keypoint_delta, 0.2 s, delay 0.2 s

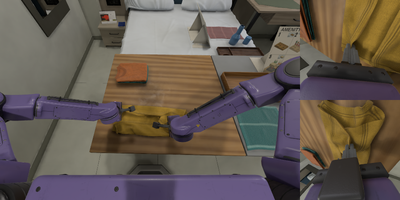R 105 637 256, -6 90 44, 10 45 -89, 3. L -170 651 348, 1 85 52, -2 52 -85, 3. Base. Head 0 57. Camera 678, 0 84 54, 100 0 0

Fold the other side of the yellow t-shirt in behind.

R500504498500500498499497506 L500502498501497507500501499 B500500500 E500500
